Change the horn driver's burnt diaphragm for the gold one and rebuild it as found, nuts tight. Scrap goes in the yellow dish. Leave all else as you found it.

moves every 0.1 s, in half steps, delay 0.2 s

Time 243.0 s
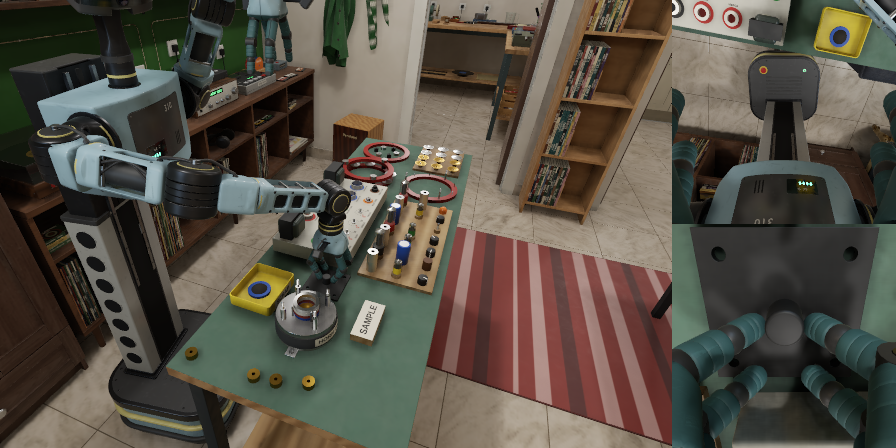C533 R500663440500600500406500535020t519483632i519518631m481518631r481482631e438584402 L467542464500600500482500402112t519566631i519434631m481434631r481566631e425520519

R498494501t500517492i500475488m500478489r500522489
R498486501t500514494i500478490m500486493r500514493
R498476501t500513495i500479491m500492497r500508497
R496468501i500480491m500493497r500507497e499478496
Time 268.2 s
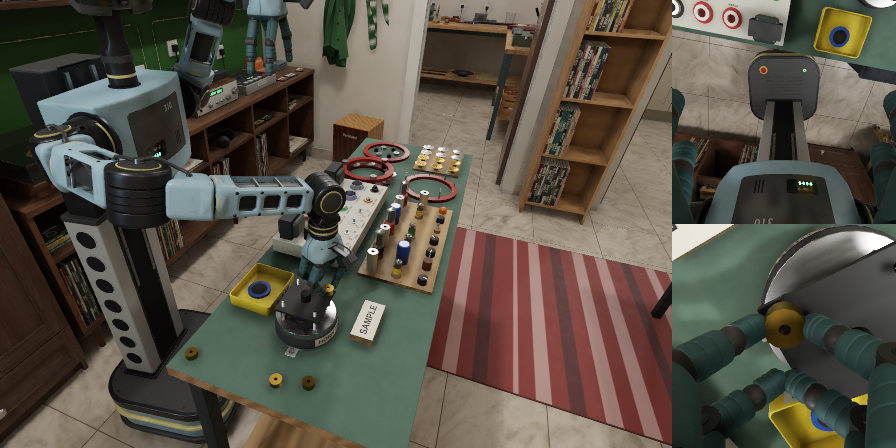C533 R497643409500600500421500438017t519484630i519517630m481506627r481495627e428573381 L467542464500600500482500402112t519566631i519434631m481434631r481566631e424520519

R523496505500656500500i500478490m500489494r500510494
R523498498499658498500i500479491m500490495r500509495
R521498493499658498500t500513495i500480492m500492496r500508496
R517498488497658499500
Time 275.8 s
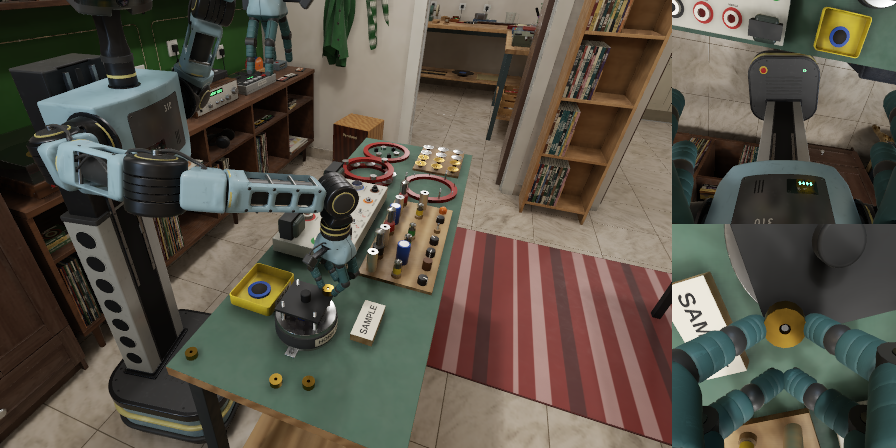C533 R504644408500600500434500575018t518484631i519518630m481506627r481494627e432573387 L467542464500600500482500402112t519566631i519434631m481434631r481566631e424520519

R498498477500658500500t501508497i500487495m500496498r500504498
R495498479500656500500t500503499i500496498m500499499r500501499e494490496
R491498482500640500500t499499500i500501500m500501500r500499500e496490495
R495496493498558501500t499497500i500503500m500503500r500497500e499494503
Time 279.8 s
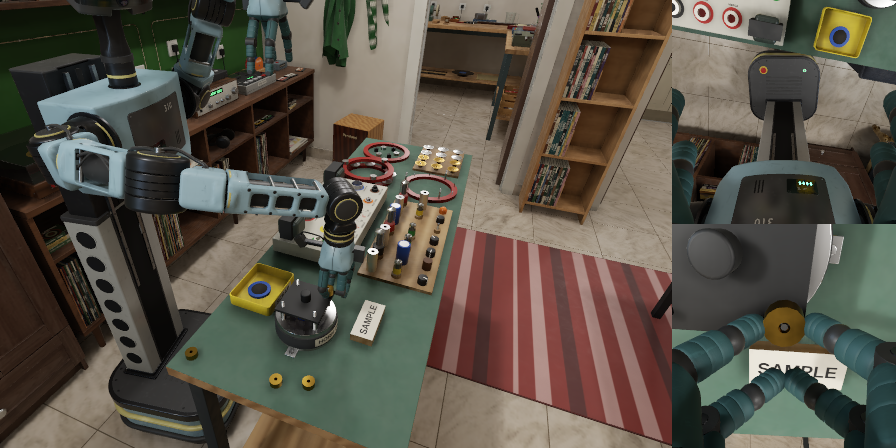C533 R504644403500600500547500588021t519482631i519519631m481507628r481493628e431572386 L467542464500600500482500402112t519566631i519434631m481434631r481566631e425520519

R504500524500366500500m500511502r500488502
R501498527500348500500t500498500i500502500m500511503r500489503
R495498527500344500500
R488498527500342500500i500499499m500505501r500495501e504500505
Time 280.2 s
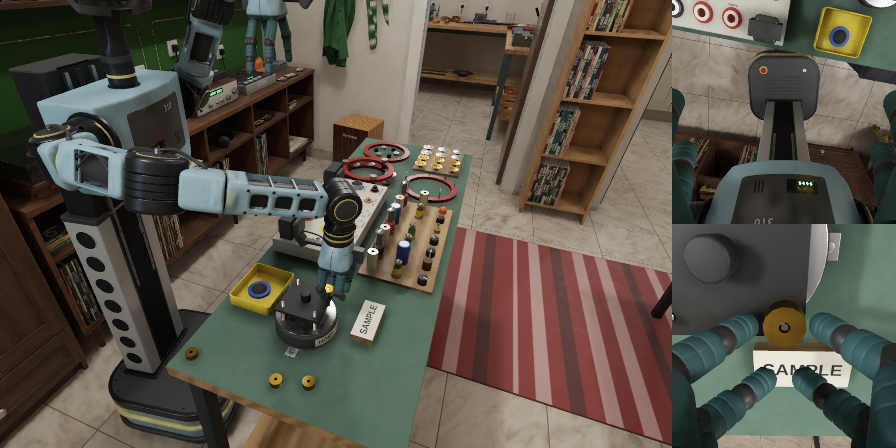C533 R505644405500600501512499599031t519477631i519524632m481516629r481484629e432573387 L467542464500600500482500402112t519566631i519434631m481434631r481566631e425520519

R483498523500342500500m500503501r500497501
R479498520499342498500
R476498515499342498500
R474498509500344500500
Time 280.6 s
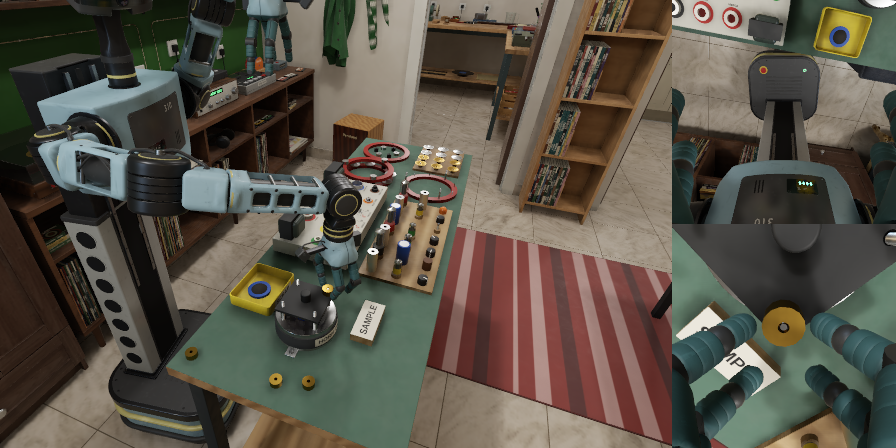C533 R503643409499600500430499572030t519477631i519523631m481522631r481478631e432573386 L467542464500600500482500402112t519566631i519434631m481434631r481566631e425520519

R474498505500344500500
R474500499498344501500t500504500i500496500m500495500r500505500
R475500494500342500500
R478498493500368500500t500504500m500495500r500505500
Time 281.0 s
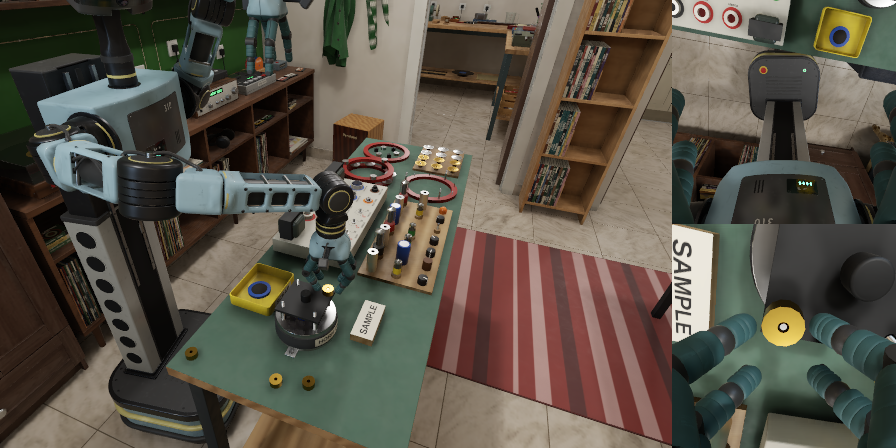C533 R500643410500600500400500492030t519477631i519523631m481523631r481477631e429573382 L467542464500600500482500402112t519566631i519434631m481434631r481566631e425520519

R485498495500416500500t500504500i500496500m500496500r500504500
R493498498t500501500i500499500m500498500r500501500
Rt500511496i500484494m500483493r500517493
Rt500521490i500469484m500470483r500530483
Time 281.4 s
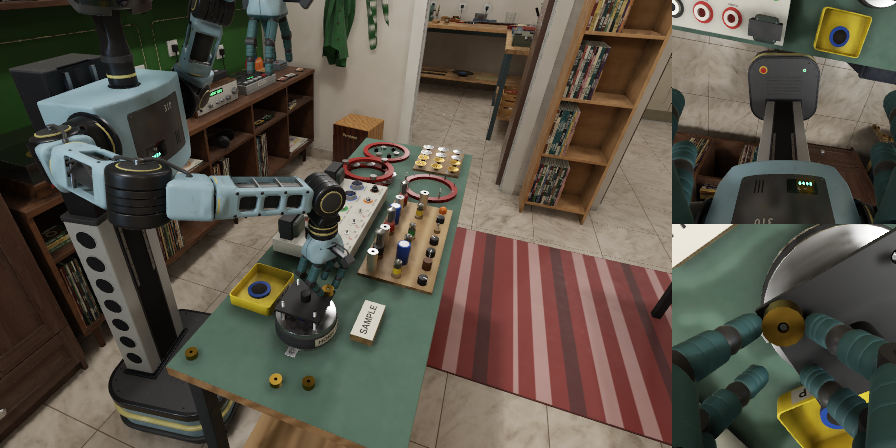C533 R497644409500600500428500431022t519481631i519519631m481517631r481483631e427574380 L467542464500600500482500402112t519566631i519434631m481434631r481566631e425520519

Rt500524487i500465479m500468479r500533479
R499498503500508500500t500520490i500469483m500481488r500519488
R505496507500550500500t500519492i500470485m500482490r500518490e509492514
R512496511500596500500
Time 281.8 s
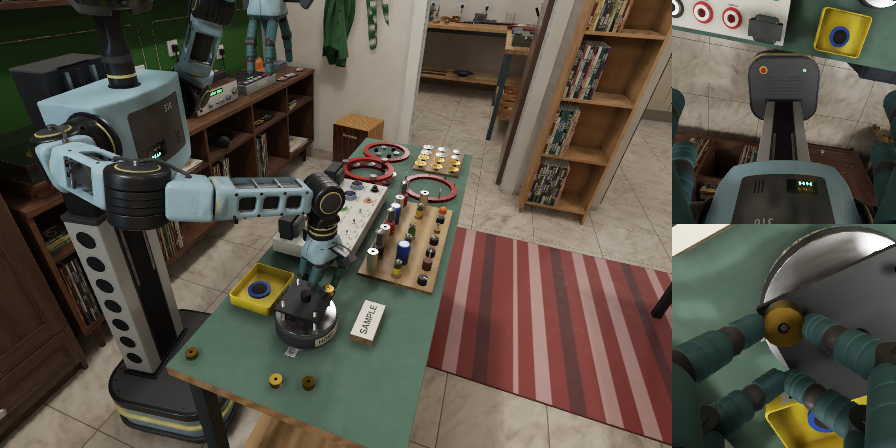C533 R497644409500600500429500429017t519484629i519517630m481505626r481495626e427574380 L467542464500600500482500402112t519566631i519434631m481434631r481566631e425520519

R519496510500636500500
R522496507500652500500t500518492i500471485m500483490r500517490
R522498503499656498500t500517493i500472486m500484491r500516491
R523498498499656498500i500473487m500485492r500515492
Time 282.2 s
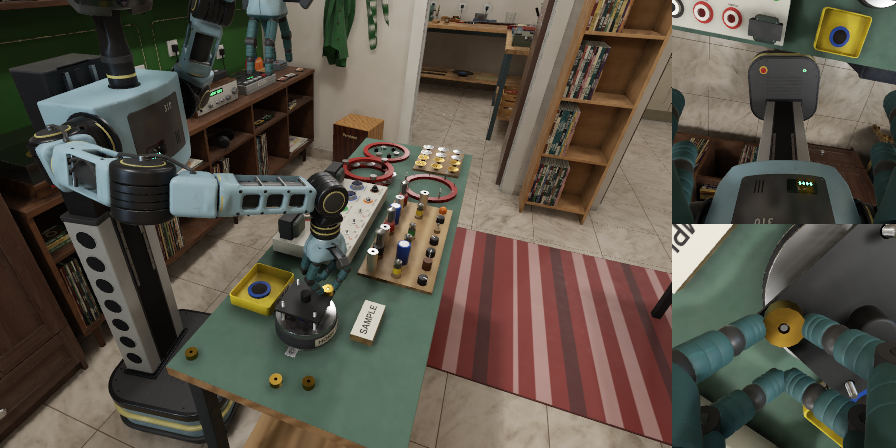C533 R499644410499600500403500474017t519483630i519517630m481505627r481495627e429573383 L467542464500600500482500402112t519566631i519434631m481434631r481566631e425520519

R521498493497658499500t500516494i500474487m500486492r500514492
R519496487500658500500i500475488r500514493
R515496482500658500500m500487493r500513493
R510496480499658498500t500515494i500476489e508494512
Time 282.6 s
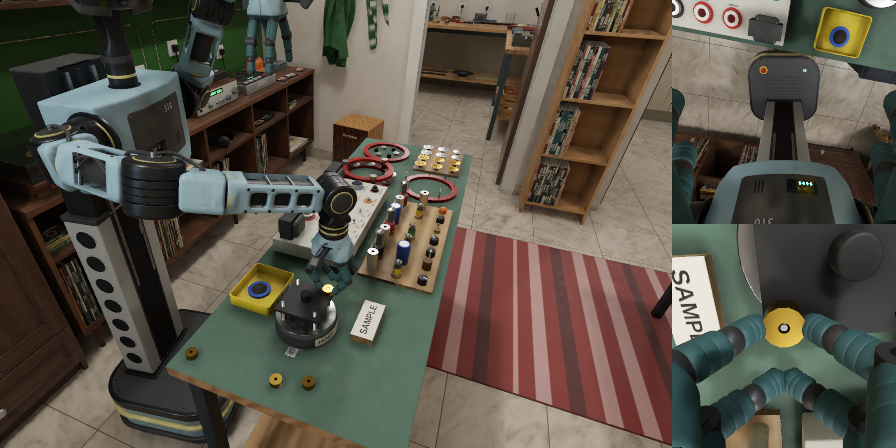C533 R503644409500600500419500558018t518483630i519517630m481505627r481495627e432573386 L467542464500600500482500402112t519566631i519434631m481434631r481566631e425520519

R505496477499658498500m500488494r500512494
R498496477498658501500t500511497i500482493m500491496r500509496
R494496477500656500500t500504499i500494498m500497499r500503499
R491496480500640500500t500499500i500501500m500501500r500499500
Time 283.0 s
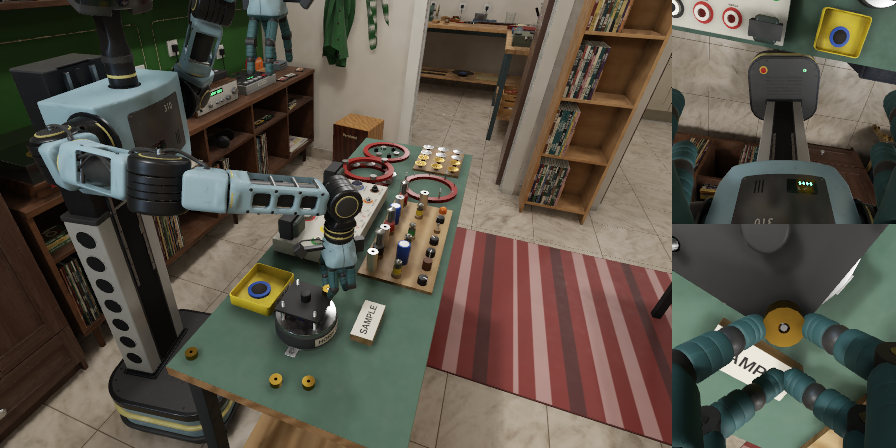C533 R505644406500600500494500600018t518483630i519517630m481505627r481494627e432572387 L467542464500600500482500402112t519566631i519434631m481434631r481566631e424520519

R494498494500558500500t500497500i500503500m500503500r500497500
R500498506500464500500t500496500i500505500m500504500r500496500
R503500520498388501500
R503500527498354501500t500499500i500501500m500508501r500492501
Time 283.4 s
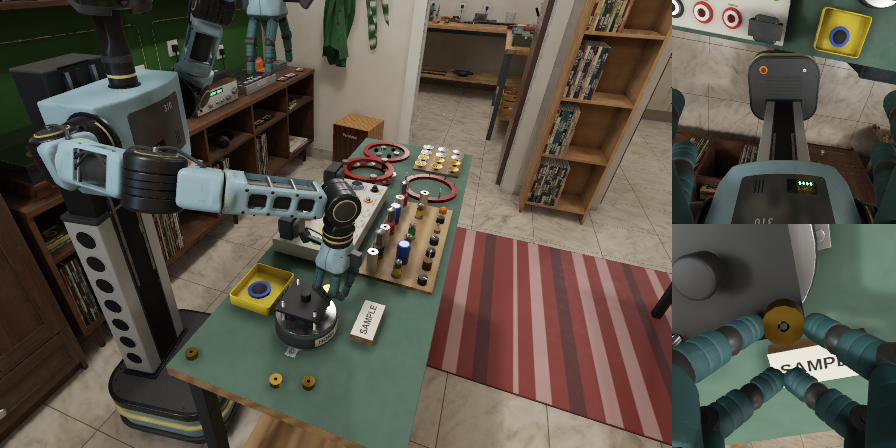C533 R504643403500600501554499584023t518481631i519520631m481508628r481492628e431572386 L467542464500600500482500402112t519566631i519434631m481434631r481566631e424520519

R497498529500344500500t500499500i500501500m500510502r500490502
R492498526500342500500m500510502r500490502
R485498524500342500500m500508502r500493502
R482498521500342500500r500495502e496498495
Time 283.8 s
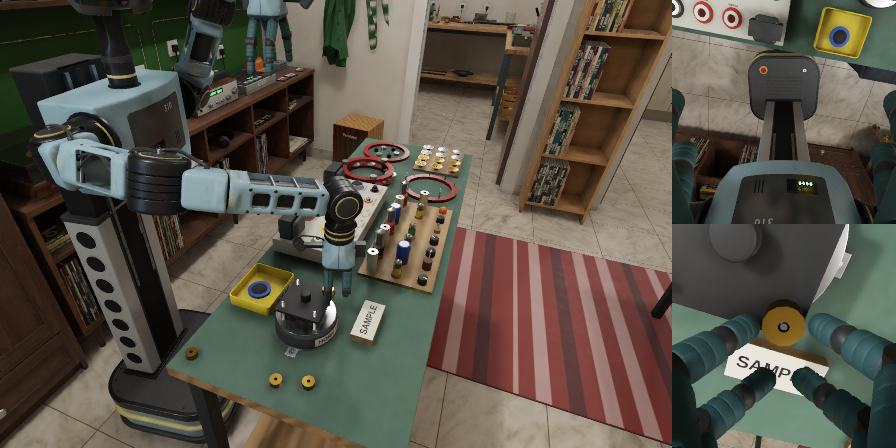C533 R505644406499600500479500598028t518478631i519522631m481516629r481484629e432573387 L467542464500600500482500402112t519566631i519434631m481434631r481566631e425520519

R479498518500342500500t500499500m500503501
R477498512500344500500
R473498507500344500500
R472498504500344500500t500504500i500496500m500496500r500505500
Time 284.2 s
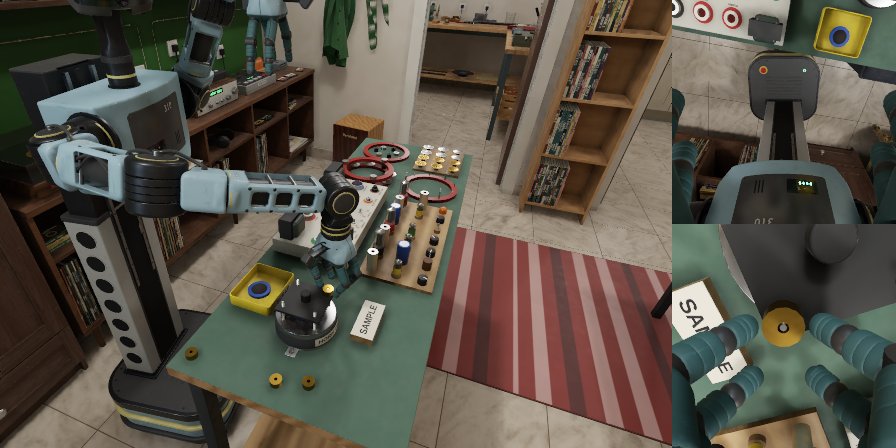C533 R502644409500600500411500545029t518477631i519523631m481522630r481478631e431573385 L467542464500600500482500402112t519566631i519434631m481434631r481566631e425520519

R471498497500342500500
R476500492500350500500t500504500i500496500r500505500
R483498493500392500500t500504500i500496500m500496500r500504500
R490498495500440500500t500505499i500492498m500493498r500508498
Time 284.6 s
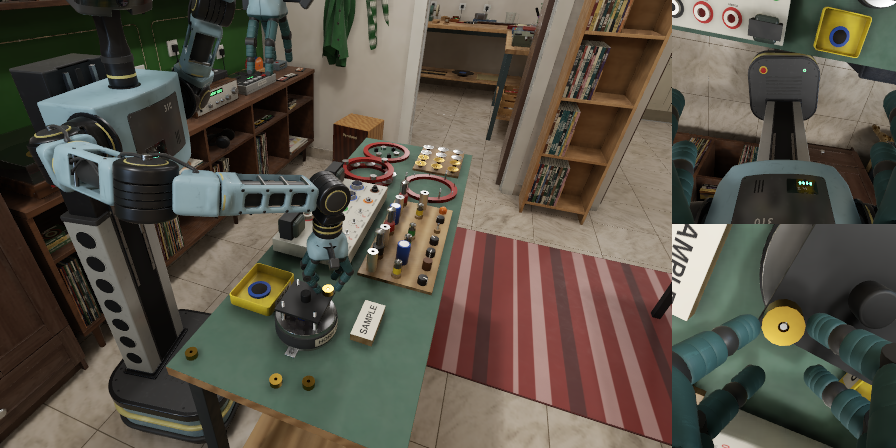C533 R498643410500600500409500459023t518480631i519520631m481519631r481481631e428573381 L467542464500600500482500402112t519566631i519434631m481434631r481566631e425520518

R496498499t500517493i500474488m500476489r500525488
Rt500526486i500461475m500464477r500536475
Rt500524488i500464478m500472482r500528481
Rt500518492i500471485m500484491r500516491
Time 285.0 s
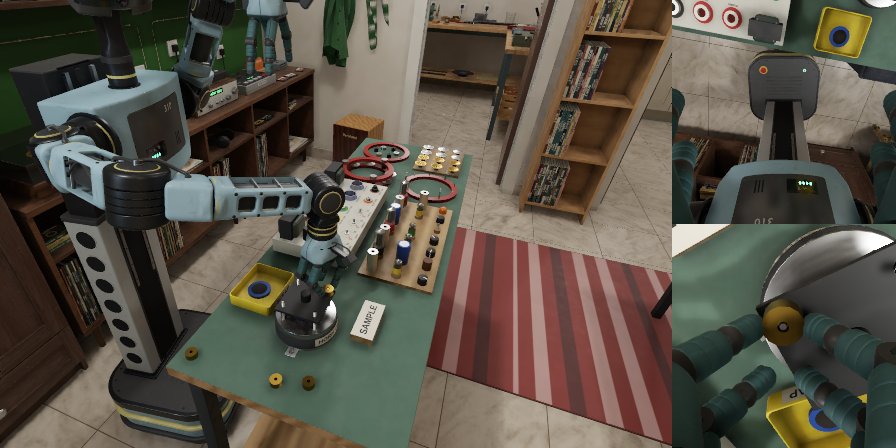C533 R497644409500600500430500429018t518483630i519517630m481507626r481495627e427574379 L467542464500600500482500402112t519566631i519434631m481434631r481566631e425520518

R502496506500528500500t501511495i500480491m500492496r500507496
R508496510500574500500t501506498i500489495m500500501r500499500e512496517
R515496512500618500500t500506498i500489496m500501500e517494524
R520498510497644499500t500508497i500487495m500498499r500502499e518496528
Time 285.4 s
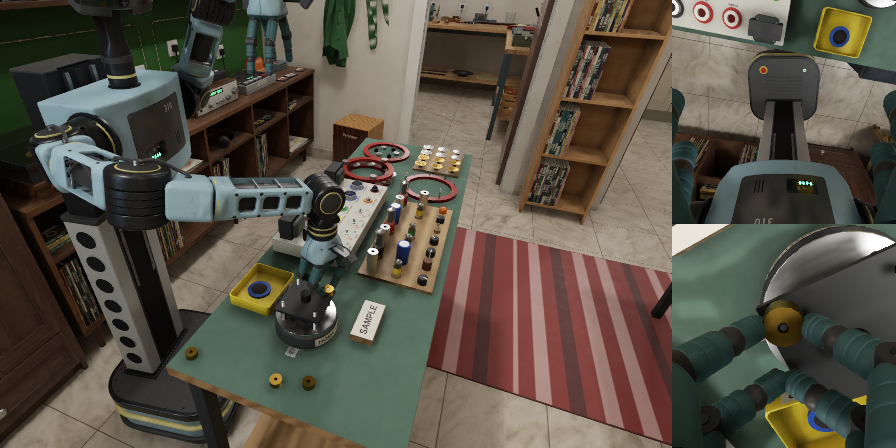C533 R497644409500600500425500434018t518483630i519517630m481506626r481495626e428574380 L467542464500600500482500402112t519566631i519434631m481434631r481566631e425520519

R523498505497654499500t500510496i500483493m500494497r500507497e519496529
R523498500499658498500t500513495i500479491m500490495r500510495
R523496494500658500500t500515494i500476488m500487493r500513493
R519496489500658500500t500517493i500473486m500485492r500515491
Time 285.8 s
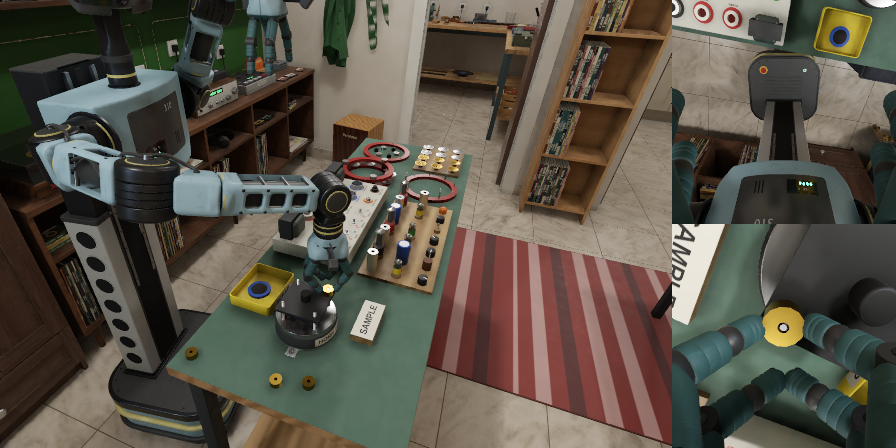C533 R500644410500600500400500506018t518483630i519517630m481507627r481494627e430573384 L467542464500600500482500402112t519566631i519434631m481434631r481566631e424520519

R518496485500658500500t500518492i500470484m500483490r500517490
R512496481499658498500
R507496478499658498500t500517493i500471485m500484491r500516491
R502496476498658501500
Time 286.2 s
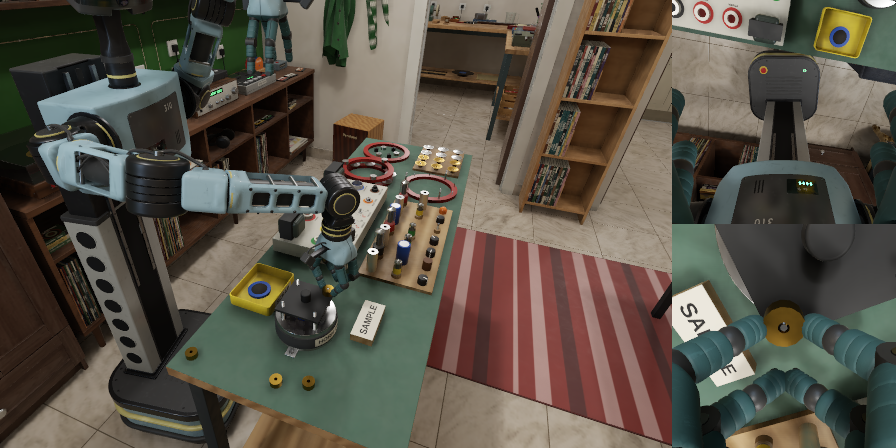C533 R504644408499600501442499582017t518483630i519517630m481506626r481495626e432573387 L467542464500600500482500402112t519566631i519434631m481434631r481566631e424520519

R496496476498658501500t500509497i500485494m500492496r500508496e498490501
R490496478500658500500t501500500i500500499m500500499r500500499e496484495
R491496486500604500500t500498500i500502500m500502500r500498500e497488497
R496496501500510500500t500496500i500504500m500504500r500496500
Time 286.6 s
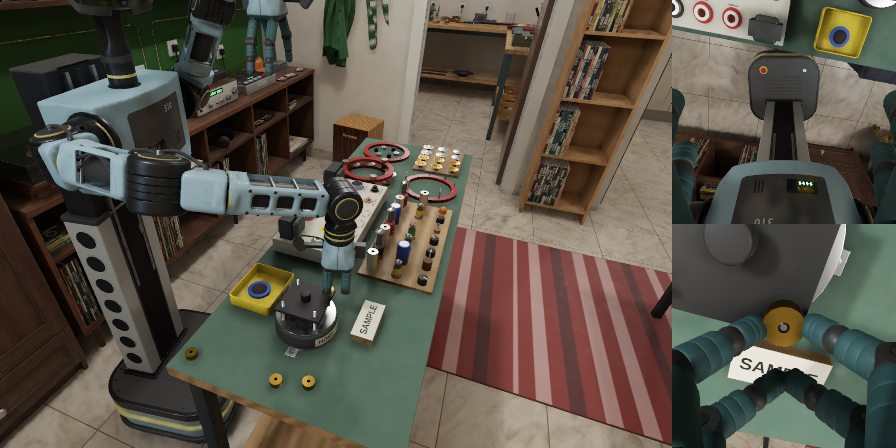C533 R505644404500600500528500596018t518483630i519517630m481506627r481495627e431572386 L467542464500600500482500402112t519566631i519434631m481434631r481566631e424520519

R503498514500420500500
R504498524498368501500
R501500527500350500500m500508502r500491502
R495498527500346500500m500510503r500489503
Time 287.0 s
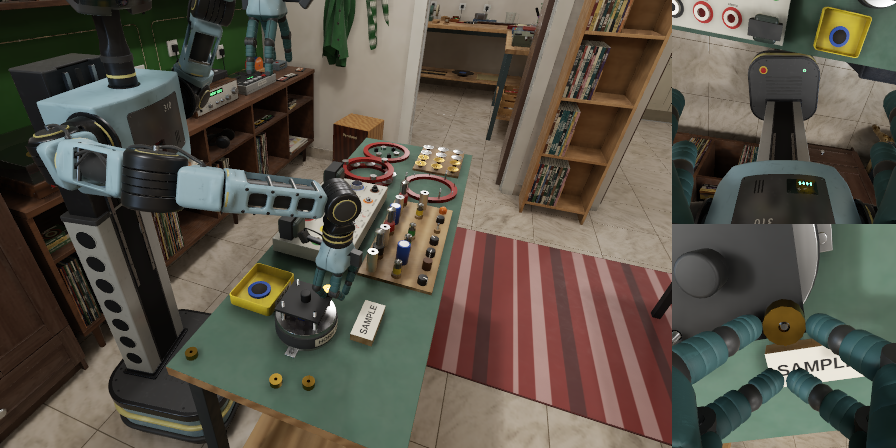C533 R505643404500600501533500594026t518479630i519521630m481510627r481491627e432572387 L467542464500600500482500402112t519566631i519434631m481434631r481566631e425520519

R490498525500344500500t500499501i500501501m500510504r500489504
R485498522500344500500m500507503r500492503
R479498520500344500500t500503501i500496501m500499502r500501502
R476500517500344500500t500504500i500495500
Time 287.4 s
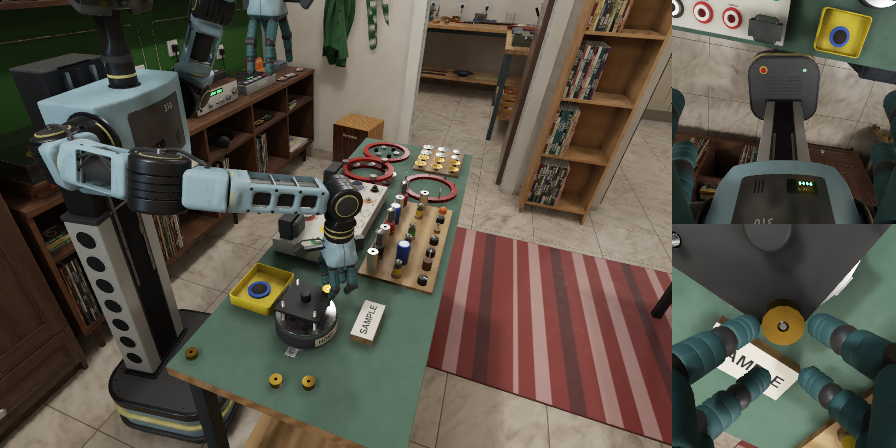C533 R504643408500600500450500586028t518478631i519522631m481519630r481481630e432573387 L467542464500600500482500402112t519566631i519434631m481434631r481566631e425520519

R479498512500370500500t500505500i500495500m500496500r500504500
R485498505500418500500i500495499m500496499r500504499
R492498503t500512496i500481493m500482493r500518493
Rt500521490i500469483m500471484r500529484
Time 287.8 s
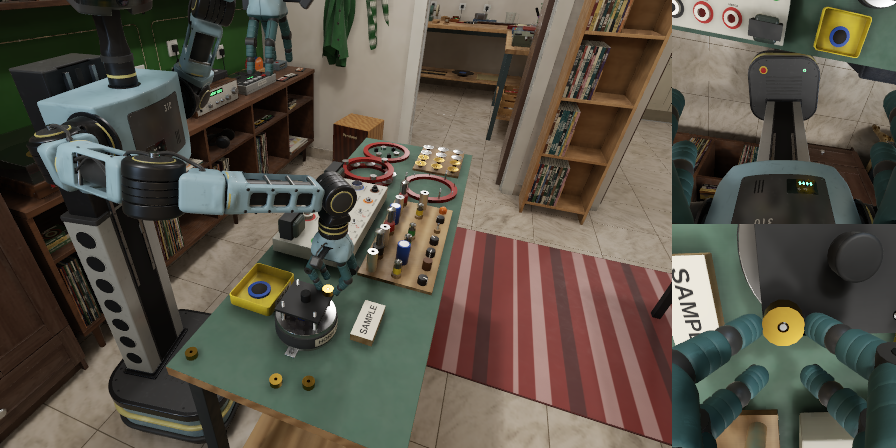C533 R501644410500600500402500522021t518481631i519518631m481518631r481483631e430573384 L467542464500600500482500402112t519566631i519434631m481434631r481566631e425520519

Ri500469483m500474485r500526485
Rt500519492i500472486m500484492r500515492
R499496503499508498500t500515494i500476489m500489495r500511495
R506496500499548498500t500514495i500478490m500490496r500510496
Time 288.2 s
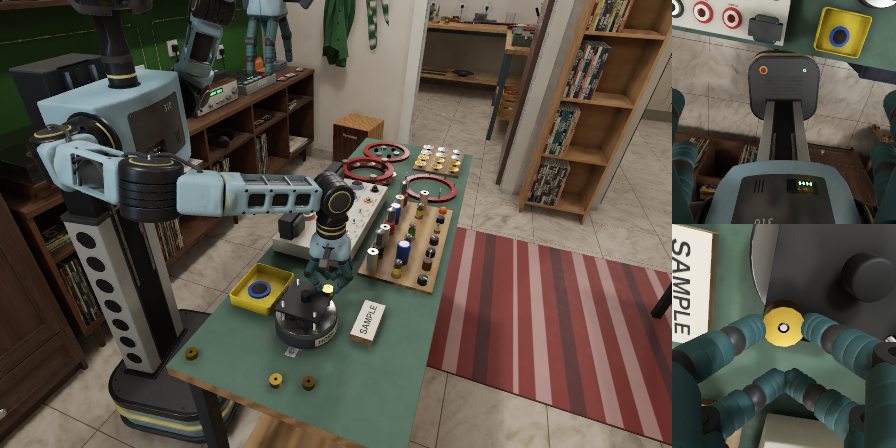C533 R501644410499600500401499513017t518484630i519517631m481505626r481495626e430574384 L467542464500600500482500402112t519566631i519434631m481434631r481566631e425520519

R513496495499596498500t500513495i500479491m500492496r500509496e513494519
R518498491500634500500t500512496i500481492m500493497r500507497
R517498488500650500500t500511496i500482493m500494497r500506497
R513498483500654500500t500510497i500483494m500495498r500505498
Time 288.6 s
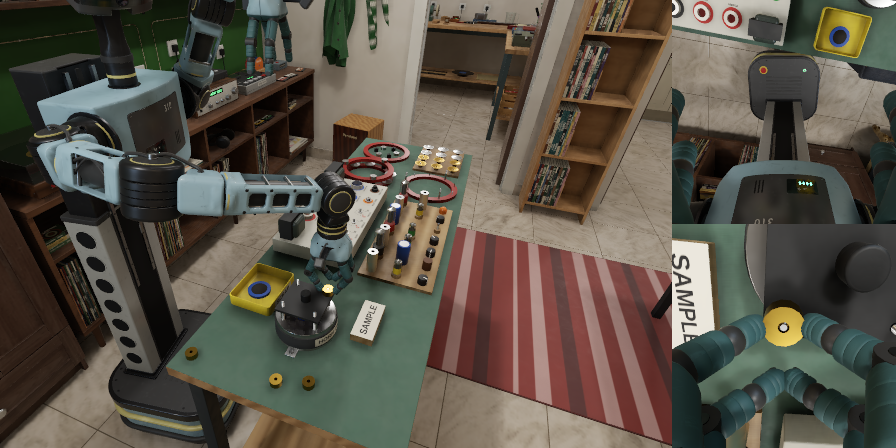C533 R502644410500600500409500542018t518483630i519517631m481506627r481494627e431573386 L467542464500600500482500402112t519566631i519434631m481434631r481566631e424520519

R510498480500654500500i500485494m500496498r500504498
R505498477498656501500t501509497i500485495m500497499r500503499
R498498477498656501500t501508497i500486495m500498499r500502499
R494498477500656500500t501507498i500487496m500499500r500501500
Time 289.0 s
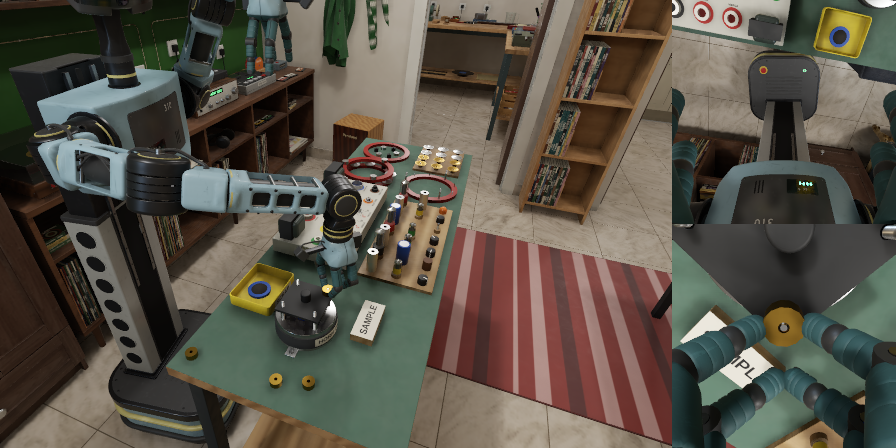C533 R505644406500600501473499596018t518483631i519517631m481506628r481494628e432573387 L467542464500600500482500402112t519566631i519434631m481434631r481566631e424520519

R489498481499648498500i500488496
R491496486499608498500m500499500r500501500
Rt501506498i500489496m500500499r500500499
R496498499i500489496m500501500r500499500
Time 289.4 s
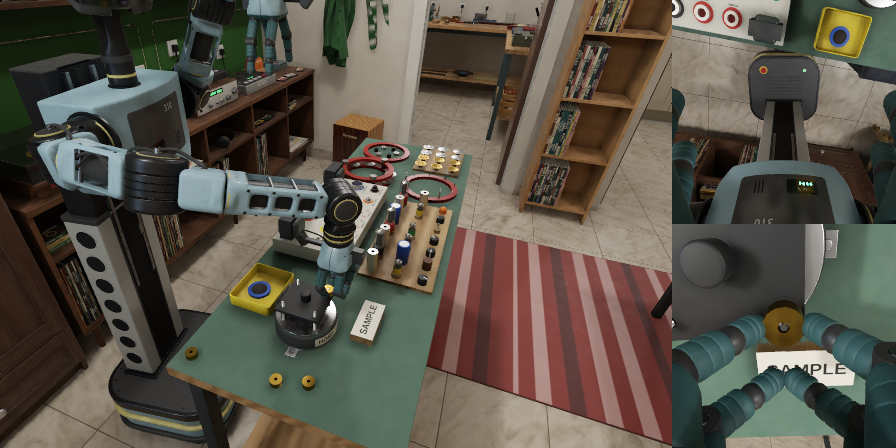C533 R504644403500600500555500583019t518483631i519518631m481507628r481493628e431572385 L467542464500600500482500402112t519566631i519434631m481434631r481566631e424520519

Rt501505499i500491497m500502501r500498501
Rt500506498i500490496m500501500r500499500
Rt500507498i500489496m500499500r500501500
R496498506501492502500t500503499i500494499
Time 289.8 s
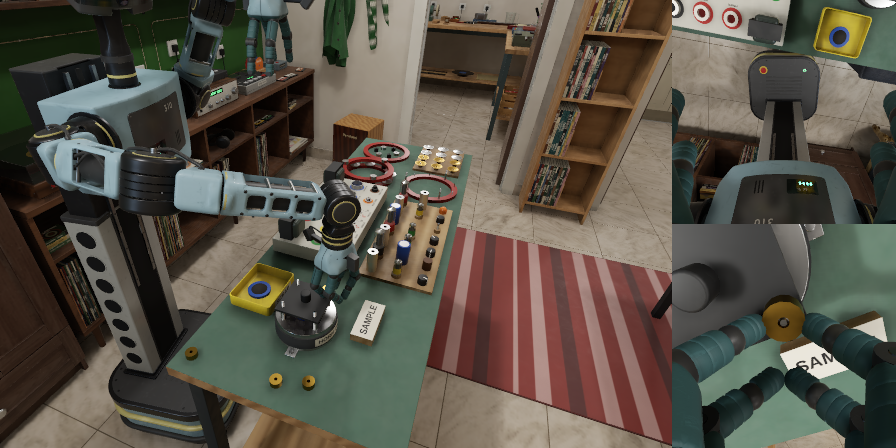C533 R504644402500600500569500573019t518482631i519517631m481508628r481492628e431571385 L468542464500600500482500402112t519566631i519434631m481434631r481566631e424520519

R496498508501480502500t501500500i500500501m500499500r500501500
R500498511501454502500t500498500i500502500m500503500r500497500
R502498516500424500500t500496500i500504499m500505500r500495500
R503500520500398500500t500494500i500505499m500510501r500490501
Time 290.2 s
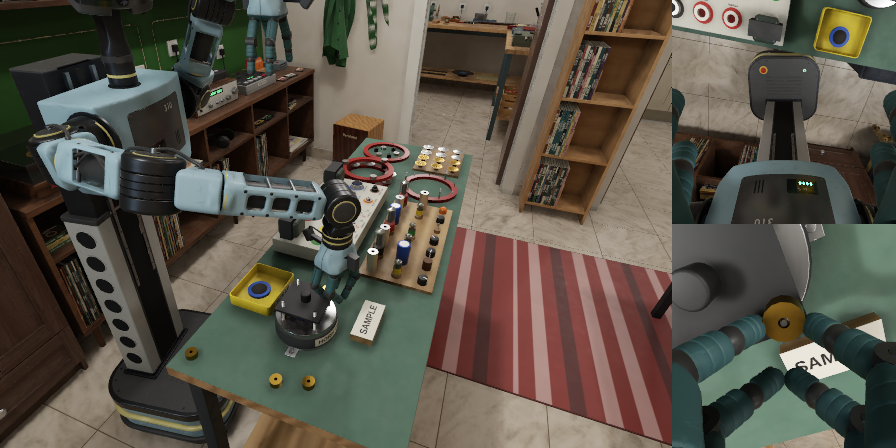C533 R504643402500600500565500576021t518482631i519519632m481508628r481492628e431572385 L467542464500600500482500402112t519566631i519434631m481434631r481566631e424520519

R503498520500384500500m500511502r500489502
R502500516500400500500t501504499i500494498m500500501r500500501
R500500513500434500500t501516495i500477492m500482494r500518494
R499498509500466500500t500505500i500495500m500498501r500502501
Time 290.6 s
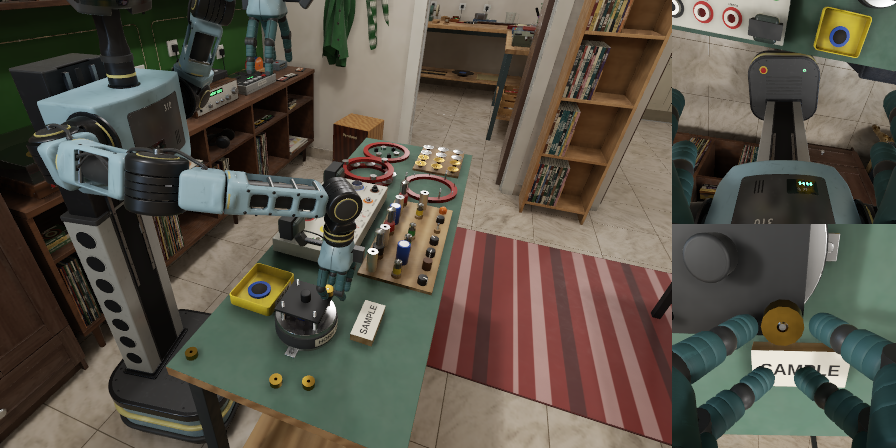C533 R505643405500600500515500599031t518476631i519523631m481517630r481483630e432573387 L467542464500600500482500402112t519566631i519434631m481434631r481566631e424520519

R497498503t500501500i500497500m500500501r500500501e505494509
R496498501499506498500t500513495i500479491m500488494r500511494e504492505
R497498497499532498500t500524488i500465480m500472482r500528482e501494502
R495498493500554500500
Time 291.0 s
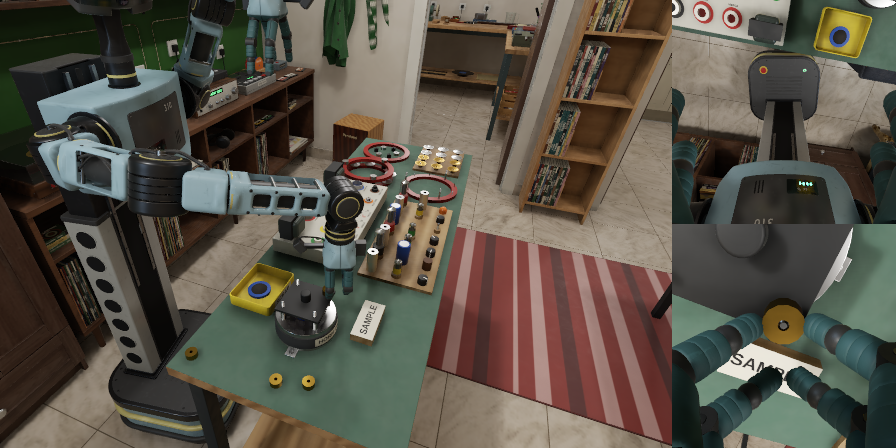C533 R505644406499600501493499600021t519481631i519519631m481511629r481489629e432572388 L467542464500600500482500402112t519566631i519434631m481434631r481566631e424520519

R495498491500568500500t500522491i500468483m500479487r500521487
R494496489500572500500t500520492i500470485m500481489r500519489
R494496489500574500500t500517493i500474487m500484491r500516491
R493498492500574500500
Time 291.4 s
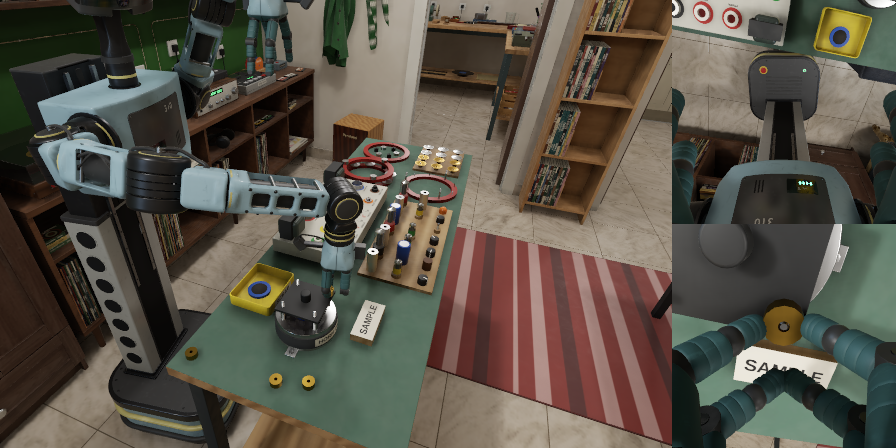C533 R505644404500600501522500598017t518484630i519517630m481505627r481495627e432572387 L467542464500600500482500402112t519566631i519434631m481434631r481566631e425520519

R493498492500574500500m500484491r500516491
R492498494498562501500t501515494i500475488m500486492r500515492
R492498496498540501500i500476489m500486493r500514493
R496498499
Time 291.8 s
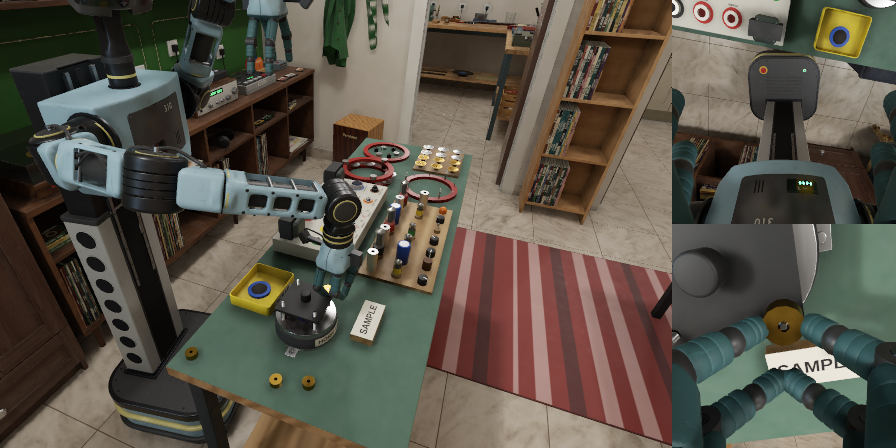C533 R504644402500600501559499581017t517484630i519517630m481505627r481495627e431571386 L467542464500600500482500402112t519566631i519434631m481434631r481566631e425520519

Rt501514495i500477489m500487493r500513493
Rt501513495i499477490m500488494r500512494
Ri499478490m500489494r500511494
R498498501500500500500t501510497i499484494m500492496r500508496
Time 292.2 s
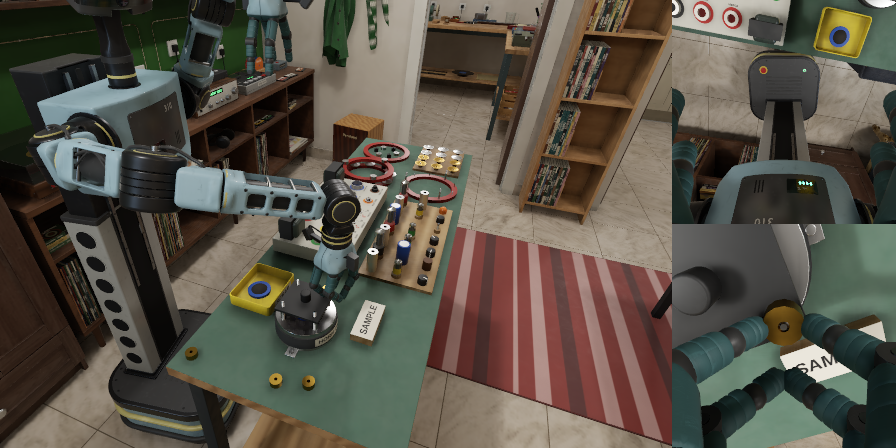C533 R504644402500600500568500573018t517483630i519517630m481505627r481495627e431571385 L467542464500600500482500402112t519566631i519434631m481434631r481566631e425520519

R499498503500488500500t500503499i500494498m500497499r500503499
R500498506500472500500t500499500i500501500m500501500r500499500
R503498509500440500500t500497500i500503500m500503500r500497500
R505498515500412500500t500495500i500505500m500505500r500495500
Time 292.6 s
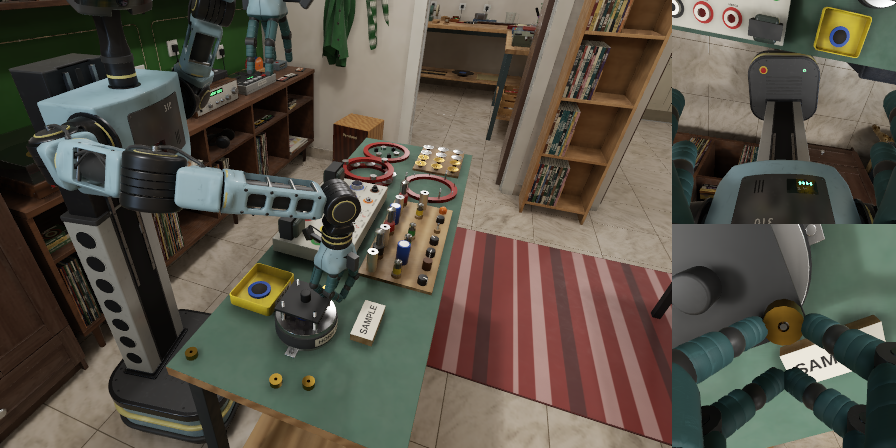C533 R504644402499600500565500576019t517483630i519518631m481506628r481494628e431571386 L467542464500600500482500402112t519566631i519434631m481434631r481566631e425520518

R504498518500392500500
R503498520500390500500t502503501i500496500m500507503r500493503
R500498517500418500500t502503501i500496500
R498498511500452500500t501504501
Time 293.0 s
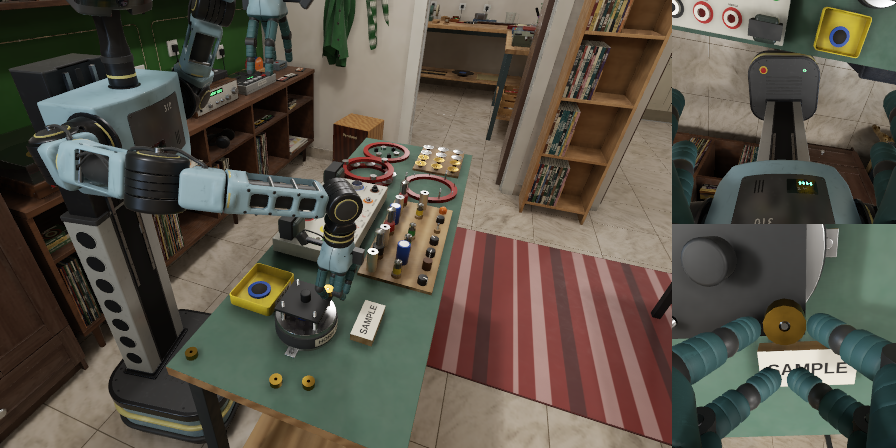C533 R505644404499600500523500597028t517478630i519522631m481511628r481489628e432573387 L467542464500600500482500402112t519566631i519434631m481434631r481566631e425520519

R498500505499478498500t500504498i500495498m500497499r500503499
R497498503499494498500t500513494i500480492m500482492r500518492
R497498499500518500500t500520490i500469484m500471484r500529484
R498498494500544500500
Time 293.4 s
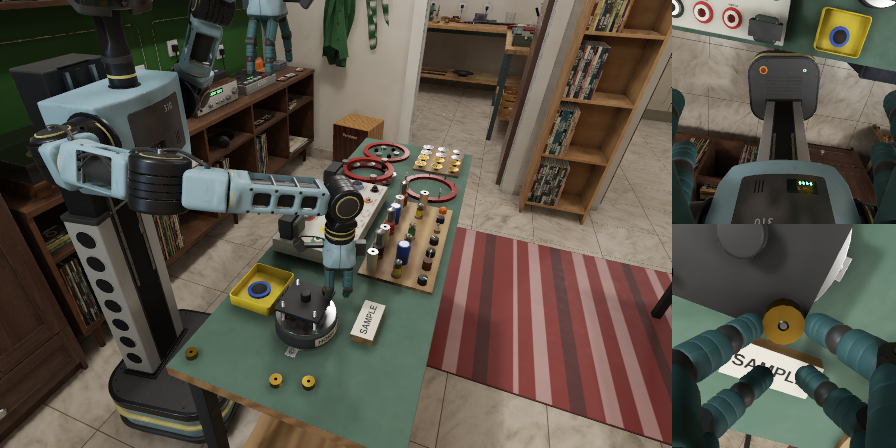C533 R505644406500600500494500600020t519482631i519519631m481513630r481487630e432573387 L467542464500600500482500402112t519566631i519434631m481434631r481566631e425520519

R497498491500564500500t500519492m500481489r500519489
R495498491500572500500t500518493i500472486m500482490r500518490
R492498490500574500500t501517493m500483490r500517490
R488496491500574500500i500474488m500484491r500516491
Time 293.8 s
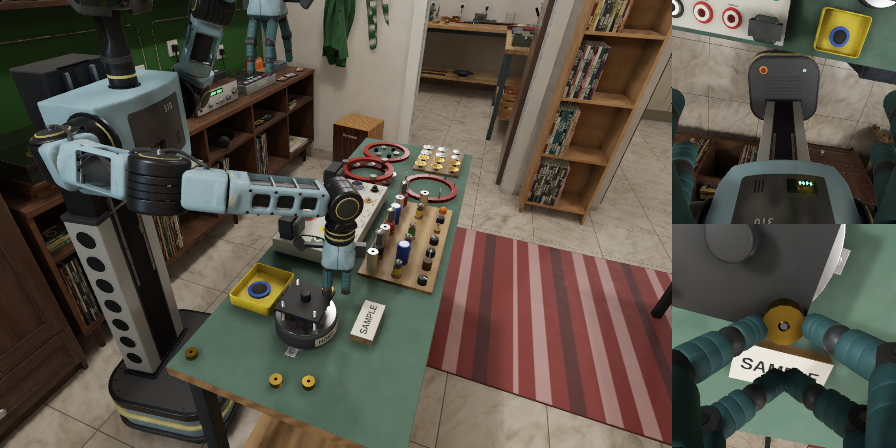C533 R505644404500600500516500599017t518484630i519517630m481505627r481495627e432573387 L467542464500600500482500402112t519566631i519434631m481434631r481566631e425520519

R487496494500574500500t501515494i500476489m500485492r500515492
R487496494500572500500t501514495i500477490m500486493r500514493e497488499
R490498497500552500500i500477490m500487493r500513493e501492502
Rt501513495i500478490
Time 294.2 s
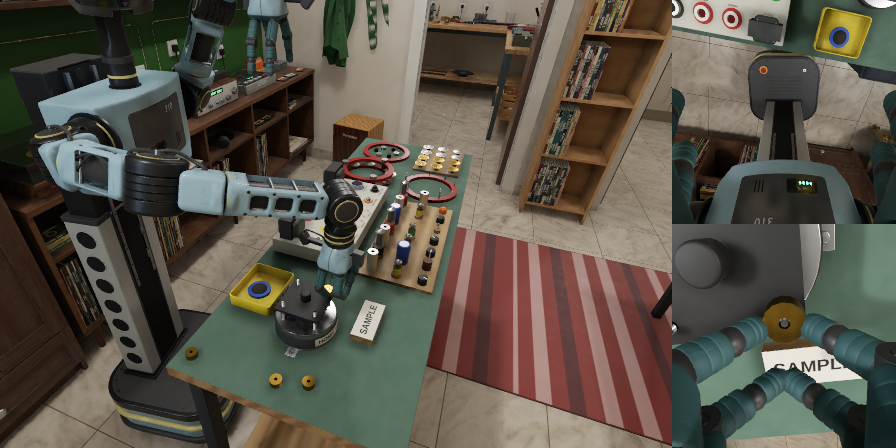C533 R504644403500600501555500584017t518484630i519517630m481505627r481495627e431572385 L467542464500600500482500402112t519566631i519434631m481434631r481566631e424520519

Rt501512496i500479491m500489494r500511494
R498498501i500480492m500490495r500510495
Rt501511496i499481492
Rm500491495r500509495
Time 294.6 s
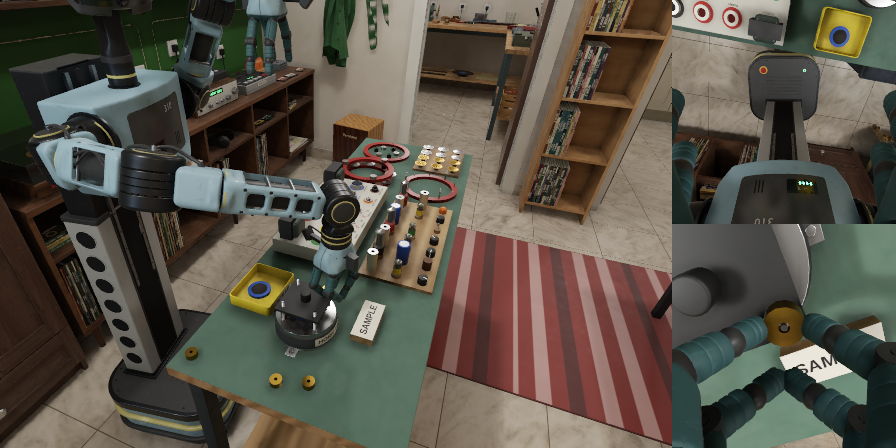C533 R504644402500600501568500574018t517484630i519517630m481506627r481495627e431571385 L467542464500600500482500402112t519566631i519434631m481434631r481566631e425520519

Rt501505498i500490497m500495498r500505498
Rt500501500i500499500m500499500r500501500
Rt500498500i500502500m500502500r500498500
Rt500496500i500504500m500504500r500496500
R499498503t500494500i500505500m500510501r500490501
Rt501495501i500505500m500512502r500488502
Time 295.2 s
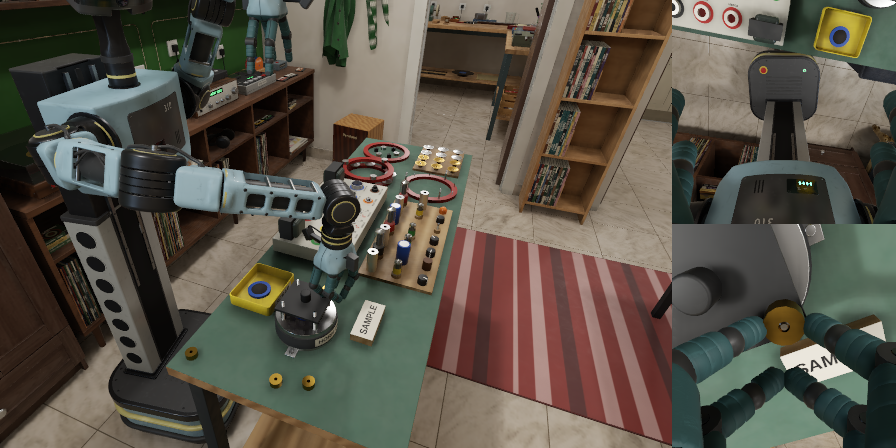C533 R504644402500600501568500573022t517482630i519520631m481508628r481493628e431571385 L467542464500600500482500402112t519566631i519434631m481434631r481566631e425520519

Rt501498501i500502500m500511503r500489503
Rm500508502r500492502
Ri500499500
hold
